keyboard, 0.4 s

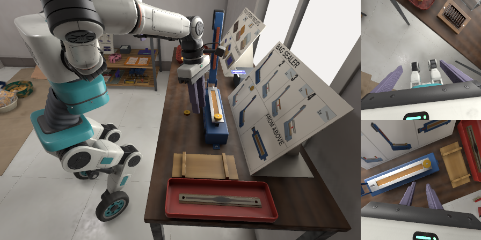R 70 406 536, 16 98 -10, -53 0 -85, 36. L -223 294 977, 0 100 0, 67 0 -74, 128. Base. Camera 504, 1 66 75, 100 -1 0

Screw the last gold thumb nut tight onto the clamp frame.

R> a16 f11 w21 k1 q34 l4
